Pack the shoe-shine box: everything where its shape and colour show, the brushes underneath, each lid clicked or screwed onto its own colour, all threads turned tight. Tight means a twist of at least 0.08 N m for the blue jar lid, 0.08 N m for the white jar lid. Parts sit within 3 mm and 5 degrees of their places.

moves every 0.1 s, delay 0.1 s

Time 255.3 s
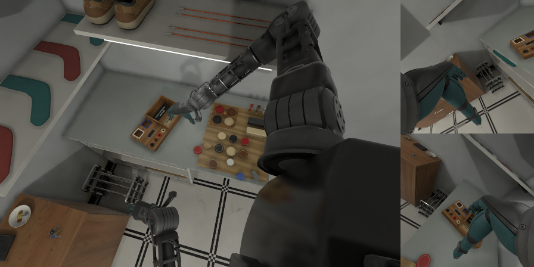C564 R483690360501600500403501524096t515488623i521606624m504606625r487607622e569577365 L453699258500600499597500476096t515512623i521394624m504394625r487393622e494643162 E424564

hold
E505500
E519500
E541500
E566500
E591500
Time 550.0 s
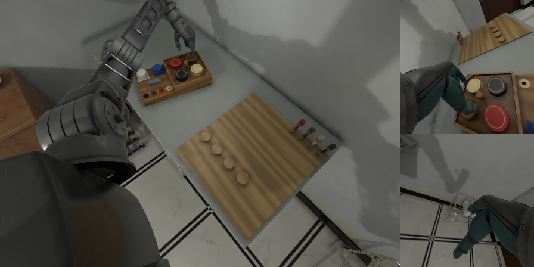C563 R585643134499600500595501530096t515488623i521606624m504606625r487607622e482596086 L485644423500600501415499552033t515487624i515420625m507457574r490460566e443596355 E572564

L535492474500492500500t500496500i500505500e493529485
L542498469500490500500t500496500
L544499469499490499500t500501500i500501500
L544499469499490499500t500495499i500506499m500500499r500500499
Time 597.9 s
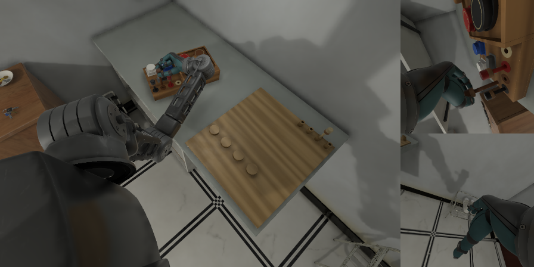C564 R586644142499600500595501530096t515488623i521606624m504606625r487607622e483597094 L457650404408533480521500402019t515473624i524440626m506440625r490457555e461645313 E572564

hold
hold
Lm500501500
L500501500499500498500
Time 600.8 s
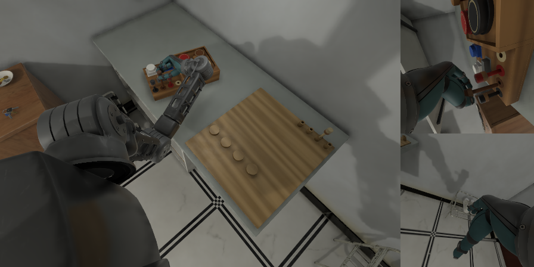C564 R586644142499600500595501530096t515488623i521606624m504606625r487607622e482597094 L457653404411541481521501402019t516473624i524440626m506440626r490457555e460645312 E572564

L499505500503500499500
L500505500
L500505500t501490497m499501499
L500506500
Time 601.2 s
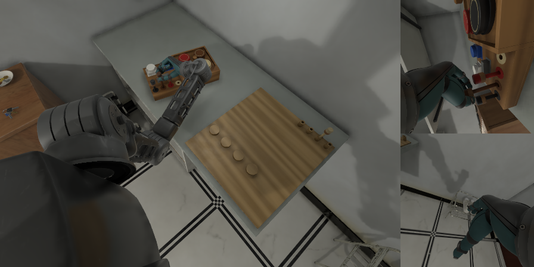C564 R586644142499600500595501530096t515488623i521606624m504606625r487607622e483597094 L456655404411543483521505402019t516473625i524439626m506440626r490457555e459646311 E572564

L500507500t501490498i499507498
L500506500t500496499i500503499m500501500r500500501
L500505500
L500505500t499498500i500501500m501503499
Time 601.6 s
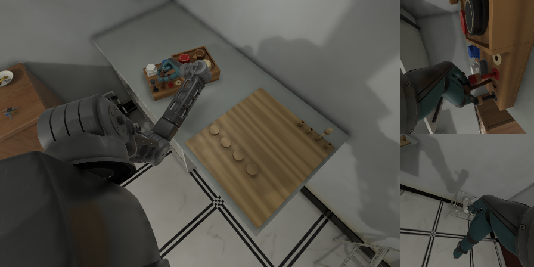C564 R586644142499600500595501530096t515488623i521606624m504606625r487607622e483597094 L456657404411543483521505402009t517466623i523445624m506440625r490457556e459646310 E572564

L500505500t499497500i500502500
L500504500t498500502i501501502m500504501r500503510
Lt499500501i501501501m500503501
Lt499499501i500503501m500503501
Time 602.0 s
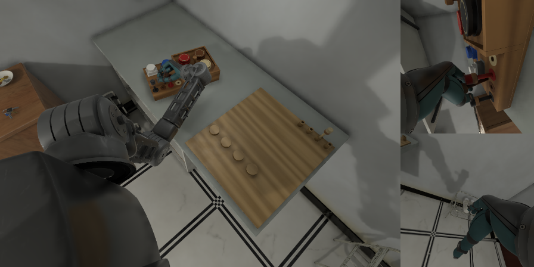C564 R586644142499600500595501530096t515488623i521606624m504606625r487607622e483597094 L456660404411543483521505402005t516464623i523446625m506443624r490458558e459646310 E572564

Lt500496500i500504500m500505500
Lt500496500
Lt500495500
Lt500498499i499503499m500501499
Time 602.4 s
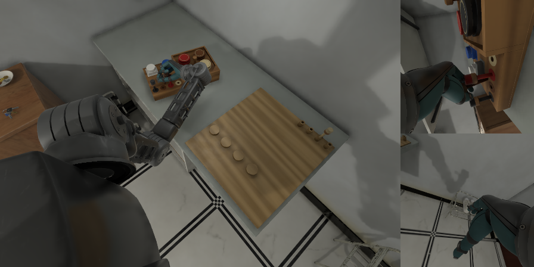C564 R586644142499600500595501530096t515488623i521606624m504606625r487607622e482597094 L456660404411543483521505402000t515463624i524448626m506448625r490460566e459646310 E572564

Lt501494498i498505498m500502498r500499498
L500502500r500500497
L500504500t501494498i499505498m500502499
L500505500r500500497
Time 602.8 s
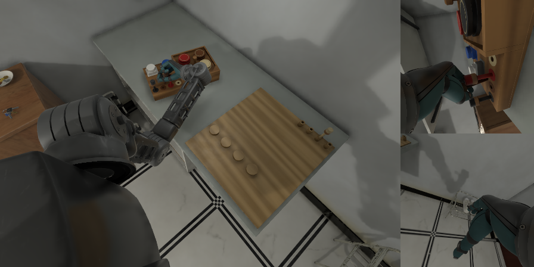C564 R586644142499600500595501530096t515488623i521606624m504606625r487607622e483597094 L456660404411543483521505402000t515461624i523450625m506450624r490460564e459646310 E572564

L501506499t500493498m500502499r500500497
L500500499500500500500t501492497
L501500499t501491497m500502499r500499497
Li499504499
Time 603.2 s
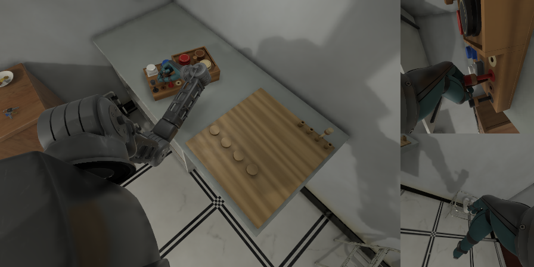C564 R586644142499600500595501530096t515488623i521606624m504606625r487607622e483597094 L456660404412544484521506402000t515460624i524451625m506451624r490459561e459646310 E572564

Lt500493498r500499497
Lr500499498
Li498505498r500499498
Lt501493498
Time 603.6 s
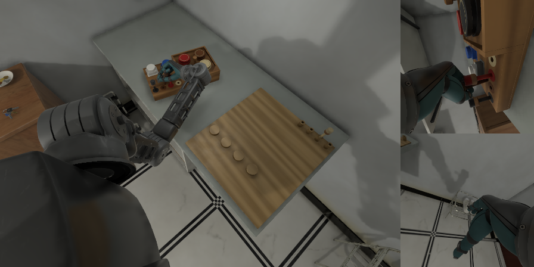C564 R586644142499600500595501530096t515488623i521606624m504606625r487607622e483597094 L456660404412544484521506402000t515460623i524450625m507451624r490458557e459646310 E572564

L501496499499500500500r500499499
L501490499t501494498i499504498
L500486500t500497499i500502499m499500500
L499485501t500498500i500501500r500501502
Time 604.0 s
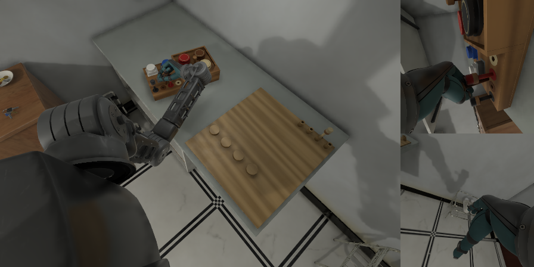C564 R586644142499600500595501530096t515488623i521606624m504606625r487607622e483597094 L456658404412544483521505402000t515460623i523451625m507451624r490457556e460646310 E572564

L499489500r500502503
L500495500
Li499504499r500501502
Lt501496498
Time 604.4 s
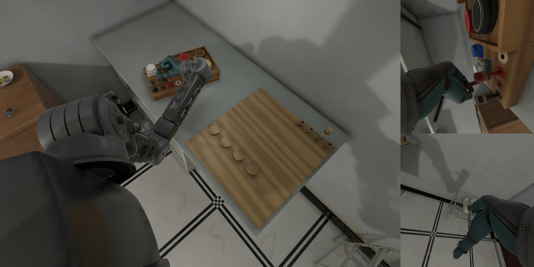C564 R586644142499600500595501530096t515488623i521606624m504606625r487607622e483597094 L456654404412544483521505402000t515461624i524449626m506451624r490458558e460646311 E572564

Lt501494498m500501500r500499500
L498495500r500499499
L496488500
L495479500i499504499r500500499
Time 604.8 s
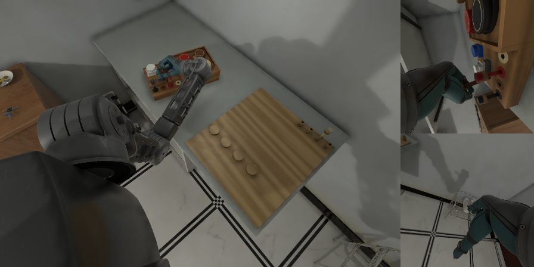C564 R586644142499600500595501530096t515488623i521606624m504606625r487607622e483597094 L456653404412544483521505402000t515460624i524451625m506451624r490458559e460646311 E572564

L495472500
L504468497500502501500
L518468493500505501500
L532477488499509500500
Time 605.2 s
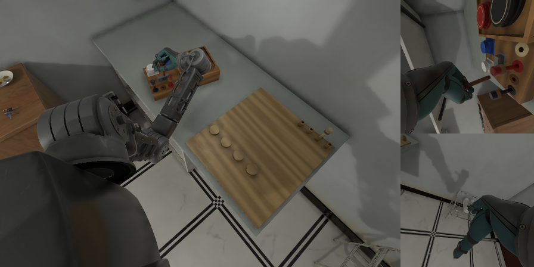C564 R586644142499600500595501530096t515488623i521606624m504606625r487607622e483597094 L455642404411543484520505402000t515460624i524451625m506451624r490458558e459645312 E572564

L542489484498513500500
L547498482498514501500
L549500481499514501500
L549500481499515501500e507502489
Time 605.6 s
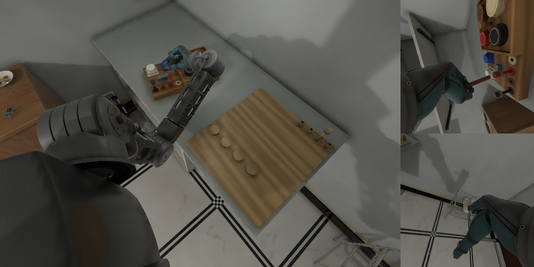C564 R586644142499600500595501530096t515488623i521606624m504606625r487607622e483597094 L471636398410543499503503400000t515460624i524451625m506451624r490458558e463646309 E572564

L548500482498515501500
L547501482498514501500
L548500482498514500500
L548501481498515500500
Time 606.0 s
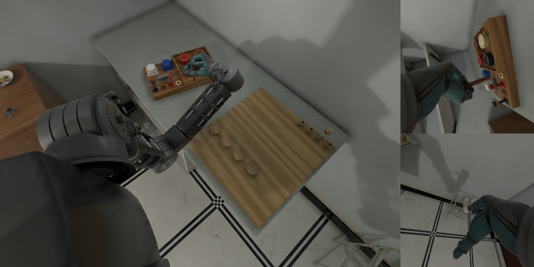C564 R586644142499600500595501530096t515488623i521606624m504606625r487607622e483597094 L492636390411541518481501402000t515460624i524451625m506451624r490458558e467647304 E572564

L547502481499515500500
L547502482499515500500e505498502
L547502482498514501500e504497509
L546502483498514501500t502494498i498504498m500502499e507497508
